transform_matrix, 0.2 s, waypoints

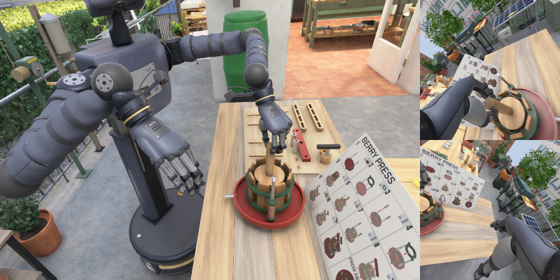R 538 -289 386, 0 0 -100, 100 0 0, 96, tips 15 -12 123, 21 106 124, 4 106 125, -13 107 122, -28 104 102. L 620 20 269, 2 1 -100, -86 51 -2, 20, tips 15 -28 124, 24 -63 125, 6 -63 125, -10 -43 56, -22 -41 51. Base. Camera 842 -534 745, -51 62 -59, 81 58 -10
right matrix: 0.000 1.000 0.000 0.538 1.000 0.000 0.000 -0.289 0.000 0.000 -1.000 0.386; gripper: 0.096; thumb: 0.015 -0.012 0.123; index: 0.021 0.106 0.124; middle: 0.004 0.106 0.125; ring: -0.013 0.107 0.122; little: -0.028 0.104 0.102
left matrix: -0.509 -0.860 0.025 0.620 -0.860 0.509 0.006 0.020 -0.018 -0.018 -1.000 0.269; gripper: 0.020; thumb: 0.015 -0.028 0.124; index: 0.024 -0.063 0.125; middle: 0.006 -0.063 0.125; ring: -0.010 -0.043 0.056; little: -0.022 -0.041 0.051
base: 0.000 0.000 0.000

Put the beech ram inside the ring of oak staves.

right matrix: -0.001 1.000 0.000 0.538 1.000 0.001 0.000 -0.290 0.000 0.000 -1.000 0.386
left matrix: -0.509 -0.861 -0.005 0.620 -0.861 0.509 0.000 0.020 0.002 0.004 -1.000 0.229; gripper: 0.005; thumb: 0.016 -0.045 0.119; index: 0.023 -0.056 0.123; middle: 0.006 -0.054 0.122; little: -0.021 -0.041 0.051
